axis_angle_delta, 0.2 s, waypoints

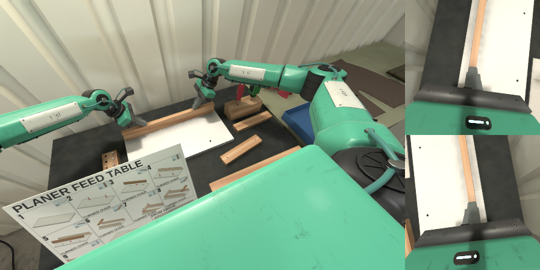R 645 -239 95, 2 51 -86, 100 -1 1, 0. L 647 14 94, 0 -52 -86, -100 1 -1, 0. Base. Head -25 55. Camera 117 -31 649, 52 -25 -82, -43 -91 0

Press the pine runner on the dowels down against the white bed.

right position: 0.0 0.1 -1.5; rotation: -0.50 0.86 0.03 0.4
left position: 0.0 0.0 -1.7; rotation: 0.77 0.64 -0.04 0.6
base: 0.0 0.0 0.0
